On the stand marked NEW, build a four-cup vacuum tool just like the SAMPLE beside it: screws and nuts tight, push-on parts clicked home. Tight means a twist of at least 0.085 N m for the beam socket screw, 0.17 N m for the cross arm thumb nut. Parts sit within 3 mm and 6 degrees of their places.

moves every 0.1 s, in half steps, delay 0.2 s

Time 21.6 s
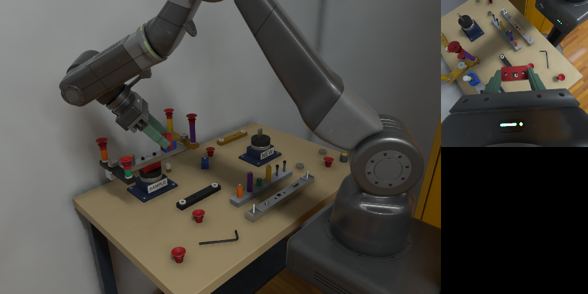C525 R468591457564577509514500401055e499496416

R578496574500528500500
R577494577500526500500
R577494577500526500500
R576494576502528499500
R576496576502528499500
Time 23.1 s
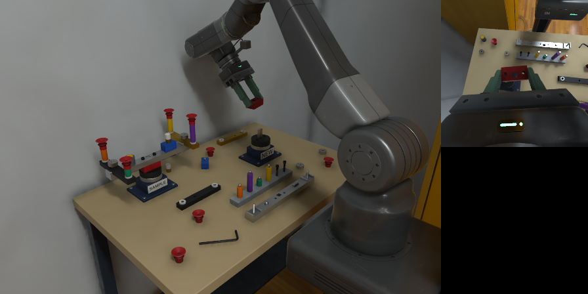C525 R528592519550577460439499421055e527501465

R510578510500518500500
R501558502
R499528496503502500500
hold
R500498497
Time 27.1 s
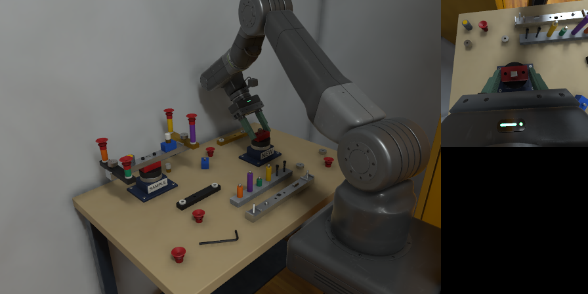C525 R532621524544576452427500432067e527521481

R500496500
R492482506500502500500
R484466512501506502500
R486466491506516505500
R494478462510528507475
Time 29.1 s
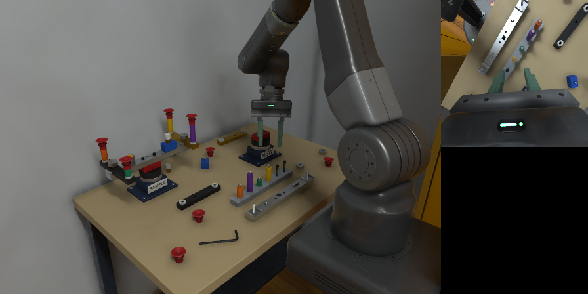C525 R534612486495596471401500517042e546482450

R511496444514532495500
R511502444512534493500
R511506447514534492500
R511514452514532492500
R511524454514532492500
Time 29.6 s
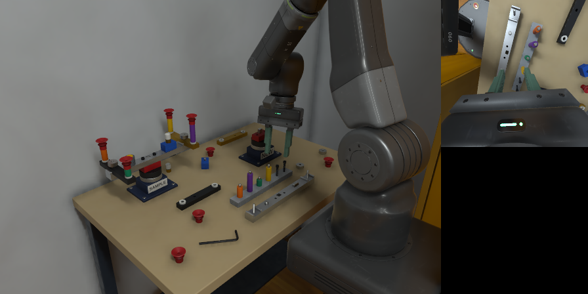C525 R537612471493599486412500547042e550474435

R511538464511534492500
R508546477510532490500
R504548489507522492500
R501542494503512498500
R502526499
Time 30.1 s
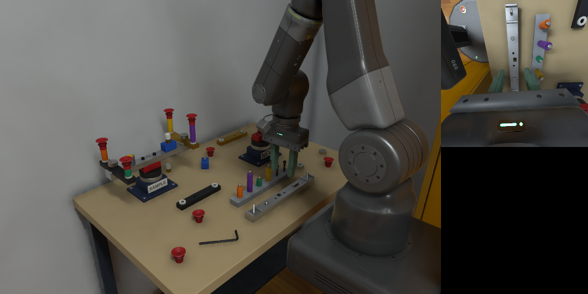C525 R539621462499600499429501571042e545474432

hold
hold
hold
R502514499502500499500
R504532499
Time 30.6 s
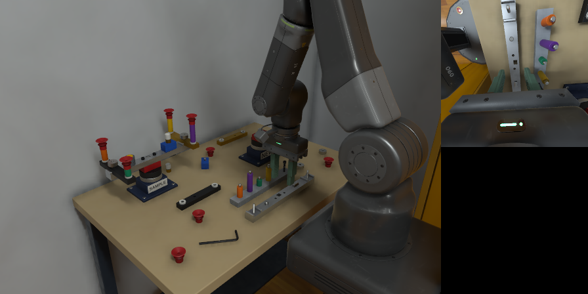C525 R539626462500600499432500573042e539478437

R504550499
R503556500
R502546499
R502530499
R502514499
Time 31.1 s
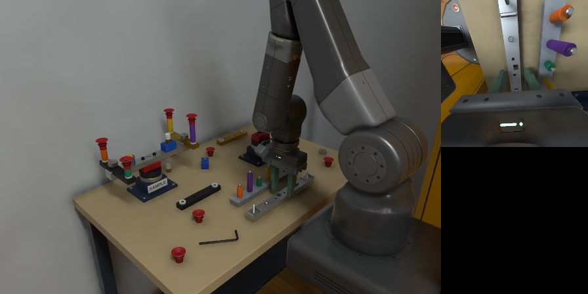C525 R540637462500600500432501573042e531486447

hold
hold
R500498497501500502460
R500500497501500502460
R502500499500500500460
hold
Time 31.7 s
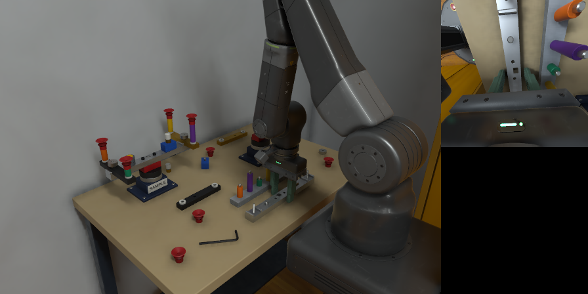C525 R540640462500600500432500573042e528490451

R500500500500500500490
R500500500500500500490
R500500500500500500490
hold
R500500497
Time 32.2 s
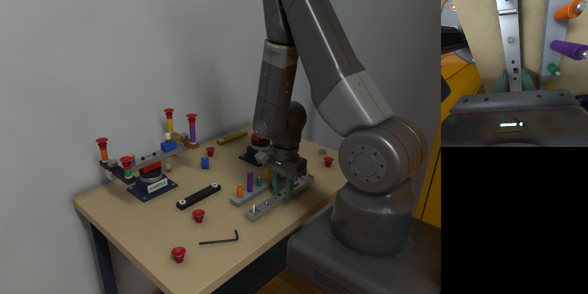C525 R540640462500600500432500573028e528490451

hold
hold
R502476499
R501450502
R500426513
R497414530
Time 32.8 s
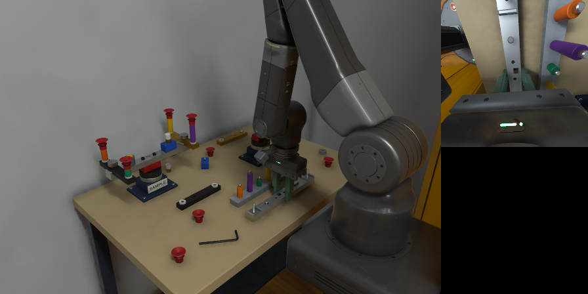C525 R540638462500600500432500573028e529488450

R495420554
R493434575
R491450589
R490462594
R490468594
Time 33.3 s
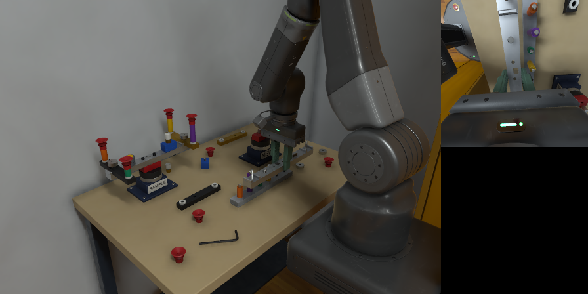C525 R539619473500600500432500573028e546476436

R491468596
R491468596
R490468597
R489468596
R490472594
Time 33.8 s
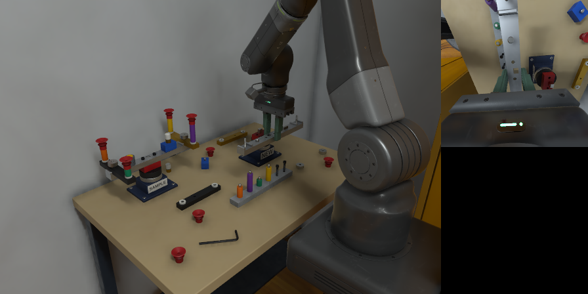C525 R536610499500600499432500573028e548478444

R492488590
R492508580
R496526548
R499534516
R500522497
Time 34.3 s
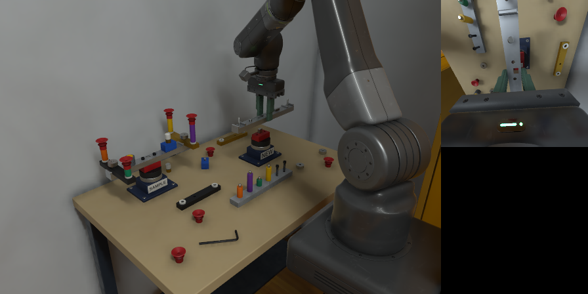C525 R533606525500600499432500573028e546486457

R499506496
hold
hold
R500498497502500499500
R500504497
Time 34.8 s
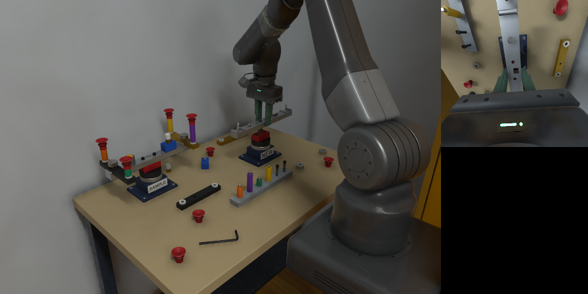C525 R533611527500600500432500573028e545489460

R500506497502500499500
R502508499502500499500
R502508499502500499500
R500508497
R500508497
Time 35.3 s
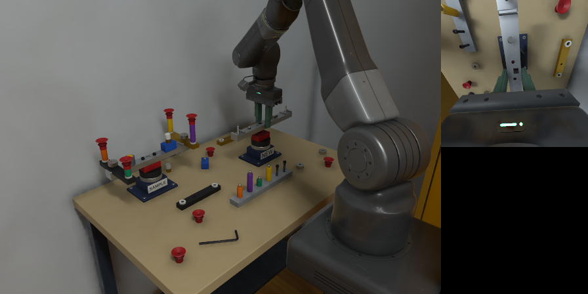C525 R533614527501600501432500573028e544490461

R500514497
R500518497
R500496497
R500496497
hold
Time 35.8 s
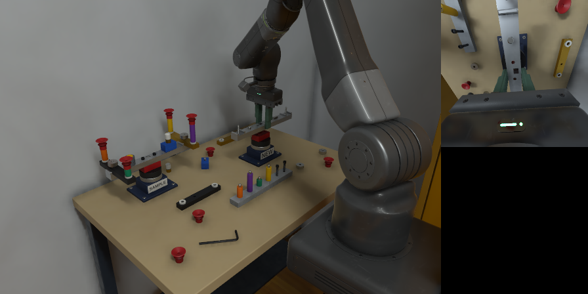C525 R533614527500600501432499573028e544490462

hold
hold
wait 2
R500500497
R500502497
R500504497
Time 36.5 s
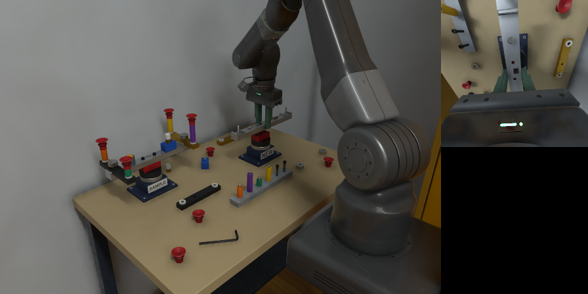C525 R533614527501600501432500573028e544490461

hold
R502500499
R502500499
R502502499
R500502500
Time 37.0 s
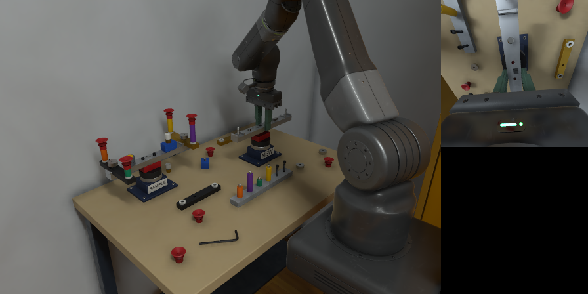C525 R533615527501600501432500573028e544491462

R500502500
R502502499
R502502499
R502502499
R502500499
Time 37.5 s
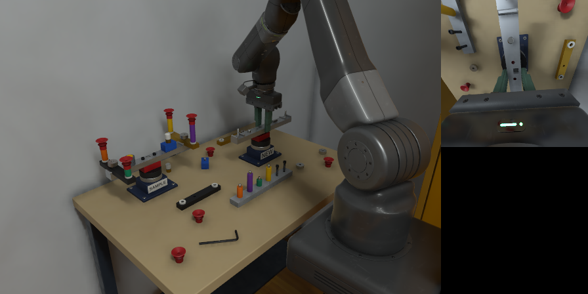C525 R533617527501600501432500573028e543491463

R502500499
R502500499
R502502499
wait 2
R502504499
hold
R502502499
